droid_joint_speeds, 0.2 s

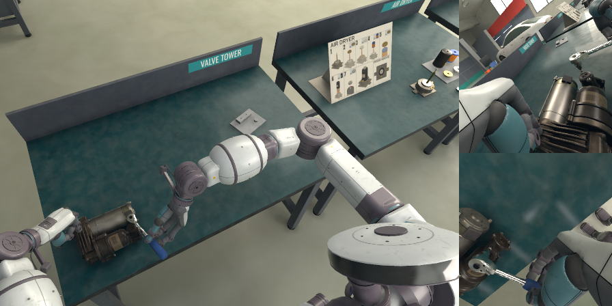R joints 124 10 -87 94 -76 62 -14, 626 344 128, -17 93 -33, -9 -35 -93, 13, tips 21 41 153, 34 71 154, 9 76 154. L joints 111 68 -70 69 125 -68 -64, 812 538 97, 12 -16 -98, -55 81 -20, 0, tips 30 -55 100, 25 -62 154, 8 -54 93. Torso joints 276. Base. Camera 209 401 1134, 45 -37 -81, -58 -81 5

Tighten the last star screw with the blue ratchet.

[-0.14, -0.08, 0.23, -0.70, 0.60, 0.99, -1.91, 1.00, 0.000, 0.000, 0.000, 0.000, 0.000, 0.000, 0.000, 0.000, 0.000, 0.01, 0.00, 0.00, 0.00, 0.00, -0.01, 0.01, 1.00, 0.000, 0.000, 0.000, 0.000, 0.000, 0.000, 0.000, 0.000, 0.000, -0.005, 0.000, 0.000, 0.00]
